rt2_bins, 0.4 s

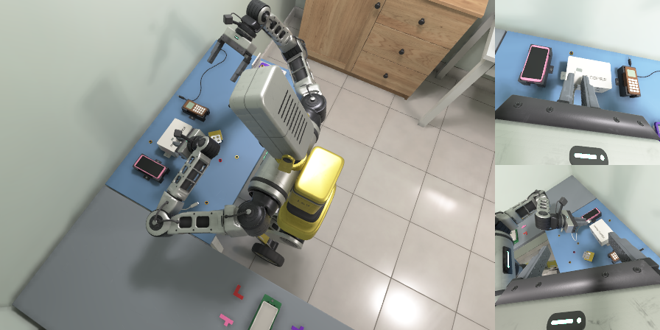R 375 -155 367, 21 80 -56, 95 -31 -9, 110. L 458 74 142, 79 -4 -62, -6 -100 0, 15. Base. Camera -25 397 1151, 18 -34 -92, -88 -48 0

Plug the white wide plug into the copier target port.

0 128 128 128 128 128 128 0 99 76 87 128 129 148 255 128 128 128
